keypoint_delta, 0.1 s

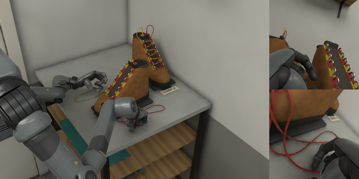R 8 948 1039, -2 100 0, 52 1 85, 6, tips 17 31 107, 25 62 109, 6 44 74, -13 40 66. L -136 855 1223, 85 33 -42, -53 54 -65, 3, tips 17 -33 108, 25 -61 109, 6 -44 75, -13 -40 67. Base. Camera 951, 0 58 81, 100 0 0

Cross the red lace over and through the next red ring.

R500500500503500504498500496t500500500i500500500m500500500r500500499 L500500500502498503498502497t500500500i500500500m500501499r500499499 B500500500
